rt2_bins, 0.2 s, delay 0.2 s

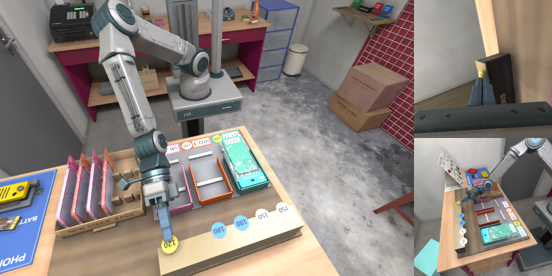R 727 -214 106, 90 2 -44, -44 11 -89, 0. Base. Camera 899 -163 595, -67 18 -73, 26 96 -1

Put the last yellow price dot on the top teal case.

0 108 151 130 123 147 132 255 128 128 128
